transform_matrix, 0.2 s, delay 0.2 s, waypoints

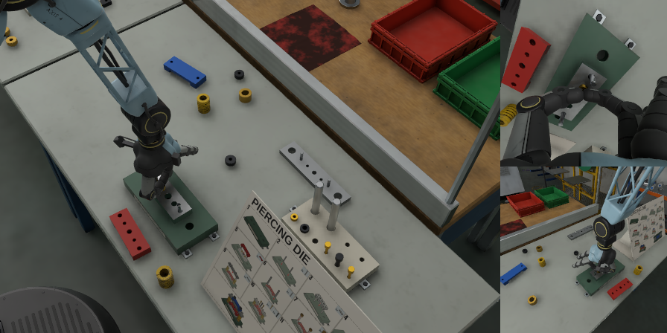R 551 22 918, 0 0 -100, 75 67 0, 0, tips 0 -12 156, 30 124 157, 0 7 159, -30 124 157. Base. Camera 389 -820 2118, 26 54 -80, 90 -43 0
matrix: -0.665 0.747 0.004 0.551 0.747 0.665 -0.003 0.022 -0.005 0.001 -1.000 0.918; gripper: 0.000; thumb: 0.000 -0.012 0.156; index: 0.030 0.124 0.157; middle: 0.000 0.007 0.159; ring: -0.030 0.124 0.157
base: 0.000 0.000 0.000

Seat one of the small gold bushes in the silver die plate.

matrix: -0.665 0.747 0.002 0.551 0.747 0.665 -0.002 0.022 -0.003 0.000 -1.000 0.897; gripper: 0.001; thumb: 0.000 0.006 0.145; index: 0.030 0.112 0.167; middle: 0.000 -0.021 0.137; ring: -0.030 0.112 0.167
